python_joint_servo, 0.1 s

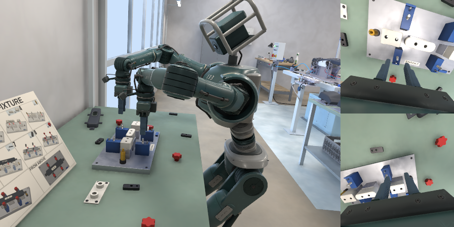R joints 111 9 -110 76 -66 81 61, 501 -6 139, 0 0 -100, 0 -100 0, 38. L joints 115 51 -109 123 104 -83 69, 369 190 124, 0 0 -100, 1 -100 0, 38. Torso joints 357. Base. Camera 233 1179 482, 4 -96 -28, -100 -6 7
right.servo_j([1.940, 0.152, -1.912, 1.318, -1.143, 1.406, 1.066])
right.gripper.move(0.038)
left.servo_j([2.012, 0.899, -1.903, 2.151, 1.810, -1.440, 1.201])
left.gripper.move(0.038)
torso.move(0.357)
base.move(0.000, 0.000, 0.000)

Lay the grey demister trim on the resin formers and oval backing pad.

right.servo_j([1.941, 0.152, -1.912, 1.320, -1.143, 1.406, 1.067])
left.servo_j([2.012, 0.899, -1.902, 2.152, 1.810, -1.441, 1.201])
base.move(-0.001, -0.001, 0.005)
